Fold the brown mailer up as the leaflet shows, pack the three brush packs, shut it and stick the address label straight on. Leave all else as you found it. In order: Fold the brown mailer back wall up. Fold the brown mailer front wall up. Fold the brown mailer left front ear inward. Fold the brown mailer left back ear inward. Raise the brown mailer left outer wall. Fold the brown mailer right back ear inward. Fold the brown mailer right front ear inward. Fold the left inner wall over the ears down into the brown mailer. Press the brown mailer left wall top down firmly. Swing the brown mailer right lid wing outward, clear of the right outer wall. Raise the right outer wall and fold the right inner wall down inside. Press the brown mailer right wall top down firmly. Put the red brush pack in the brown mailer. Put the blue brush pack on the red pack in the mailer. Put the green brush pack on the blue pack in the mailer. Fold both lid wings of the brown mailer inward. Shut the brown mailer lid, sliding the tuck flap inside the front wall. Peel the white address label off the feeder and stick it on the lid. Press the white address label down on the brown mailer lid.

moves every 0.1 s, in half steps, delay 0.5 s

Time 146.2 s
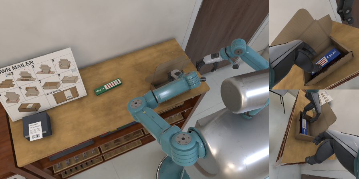C560 R611761437500600500401500513062t515508624i521586625m504586626e695741409 L566767416500600500545500411042t515482624i521425625m504425625e514736360

L405504459
L403504475498498501500
L402506490
L400508508500498500500
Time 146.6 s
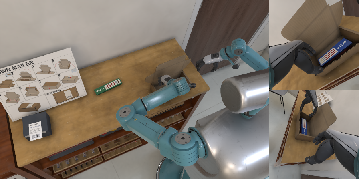C560 R611761437499600500401500513062t515508624i521586625m504586626e695741409 L547767404500600501545500411061t515491624i521415625m504415625e498735344

L401510521500496500500
L402510535
L400512547500496500500
L400512551e494484500
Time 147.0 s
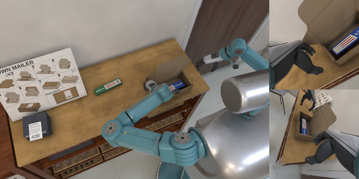C560 R611761437500600500401500513062t515508624i521586625m504586626e695741409 L527768398500600499546500411062t515492624i521415625m504415625e486730325

L400512551
L400510551503496501500
L400512551
L400512551500496500500
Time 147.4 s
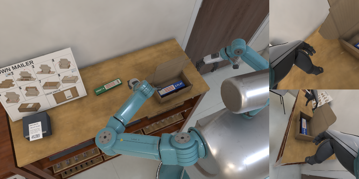C560 R611761437500600500401500513062t515508624i521586625m504586626e695741409 L508770404500600499548499412062t515492624i521415625m504415625e483726319

L409512548500496500500
L443506530
L481502512
hold
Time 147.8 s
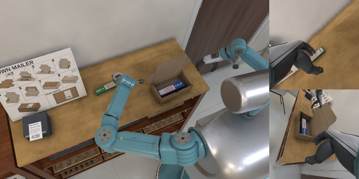C560 R611761437500600500401500513062t515508624i521586625m504586626e695741409 L483773416500600499550499413062t515492624i521415625m504415625e483724322

hold
hold
hold
L500522500
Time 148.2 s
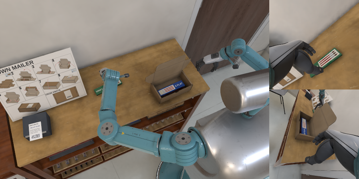C560 R611761437500600500401500513062t515508624i521586625m504586626e695741409 L470774422501600499551499414062t515492624i521415625m504415625e484724328

L500542500
L501548502
L501542502
L500536500
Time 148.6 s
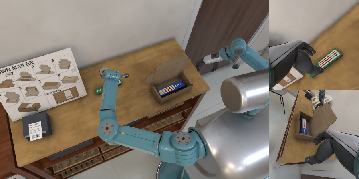C560 R611761437500600500401500513062t515508624i521586625m504586626e695741409 L471774422500600499551499414062t515492624i521415625m504415625e484724328

L499530498
L500516500
L502506499
hold
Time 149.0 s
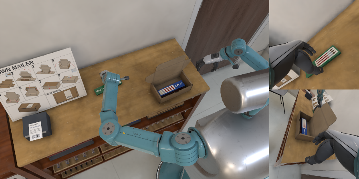C560 R611761437500600500401500513062t515508624i521586625m504586626e695741409 L471783422501600499551499414062t515492624i521415625m504415625e486728329

hold
Lt500496500i500503500m500503500
Lt500494500i500505500m500505500
L500502500i500505500
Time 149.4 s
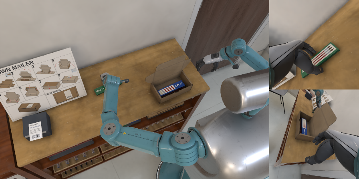C560 R611761437500600500401500513062t515508624i521586625m504586626e695741409 L471787422500600499551499414062t515492624i521415625m504415625e487730329

Lt500495500i500505500m500505500
Lt500496500i500505500m500505500
Lt500496500i500505500m500505500
Lt500496500i500505500m500505500
Lt500496500i500505500m500505500
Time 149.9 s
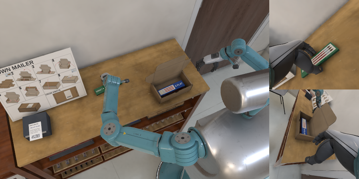C560 R611761437500600500401500513062t515508624i521586625m504586626e695741409 L471787422500600499551499414053t515487624i521419625m504419625e487730329

Lt500496500i500505500m500505500
Lt500501500i500505500m500502500
Lt500496499i500502499
Lt501487498i500506499m500503499
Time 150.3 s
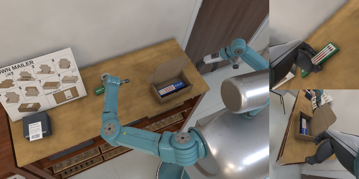C560 R611761437500600500401500513062t515508624i521586625m504586626e695741409 L471788422500600499551499414043t515483624i521425625m504425625e487730329

Lt501479496i500509498m500505498
Lt501480496i500511498m500506498
Lt501480496i500513497m500508498
hold
L500502500
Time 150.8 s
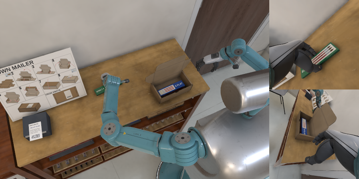C560 R611761437500600500401500513062t515508624i521586625m504586626e695741409 L471787422500600499551499414039t515482624i521428625m504428625e487730329

Li499513497
hold
L500504500
hold
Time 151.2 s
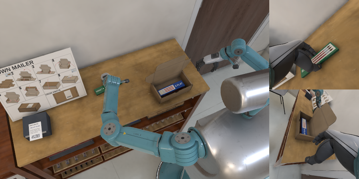C560 R611761437500600500401500513062t515508624i521586625m504586626e695741409 L471788422500600499551499414037t515479624i521428625m504428625e487730329

hold
L505476496e492484495
L513450489
L539444472
L566460453
L582472441
L589474436
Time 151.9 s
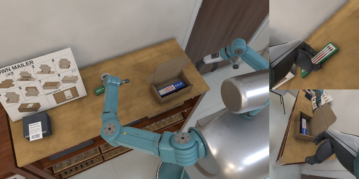C560 R611761437500600500401500513062t515508624i521586625m504586626e695741409 L471787422500600499551499414036t515480624i521429625m504428625e486729329

L593476435
L592478437e492490473
L592478443
L592480454
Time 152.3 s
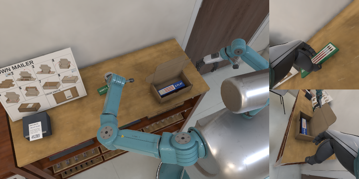C560 R611761437500600500401500513062t515508624i521586625m504586626e695741409 L481777415500600500551500414036t515480624i521429625m504428625e483726320

L594482466
L595486481500502500500
L595488496500504500500
L593490509
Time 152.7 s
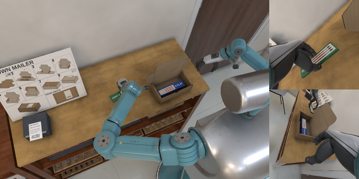C560 R611761437500600500401500513062t515508624i521586625m504586626e695741409 L498773403500600500551500414036t515480624i521429625m504428625e481724314

L593492524497504499500e543526591
L596494538e552522598
L597496551500504500500e566520599
L595498558500504500500e572516594
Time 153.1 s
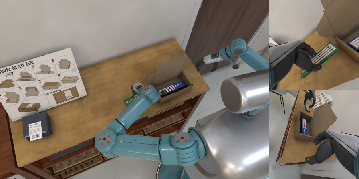C560 R611761437500600500401500513062t515508624i521586625m504586626e695741409 L521769395500600501551501414036t515480624i521429625m504428625e484729321

L594500561500506500500e576510587
L591502559e578506575
L571516552500504500500e562506551
L545532540
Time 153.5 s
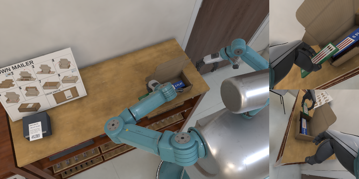C560 R611761437500600500401500513062t515508624i521586625m504586626e695741409 L541767402500600500549500413036t515480624i521429625m504428625e496735342

L520546524
L502552512
L496548506
L496538501
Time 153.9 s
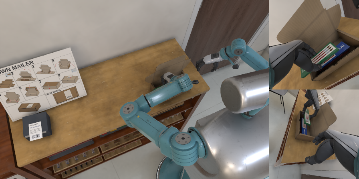C560 R611761437500600500401500513062t515508624i521586625m504586626e695741409 L558767413500600499546499411036t515480624i521429625m504428625e508736355

L500522500
L499508498502500499500
hold
hold
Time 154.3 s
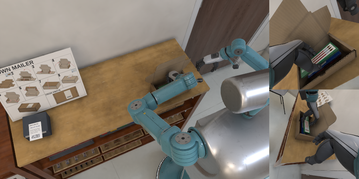C560 R611761437500600500401500513062t515508624i521586625m504586626e695741409 L565776419500600499545499411036t515480624i521429625m504428625e515739358

L500502500t501485497i500509498m501506499
Lt500495499i500503499m500502499
Lt500501500i500499500m500499500
Lt500501500i500499500
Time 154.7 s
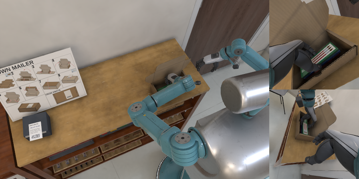C560 R611761437500600500401500513062t515508624i521586625m504586626e695741409 L564781419500600500545500411036t515480624i521429625m503428625e515741356

Lt500501500i500498500m500498500
Lt500502500i500498500m500497500
Lt500502500i500497500m500497500
Lt500502500i500498500m500497500
Li500499500
hold
L500498500i500501500
L500490500
L500480500
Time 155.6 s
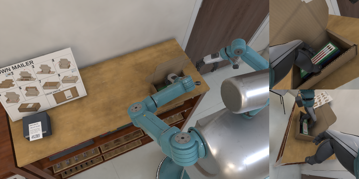C560 R611761437500600500401500513062t515508624i521586625m504586626e695741409 L564781419500600500545500411044t515483624i521424625m504425625e515742356

L500470500
L501460497e497480514
L506448489m500501500e498476516
L511442479t500499500i500499500e501478515
L509460484
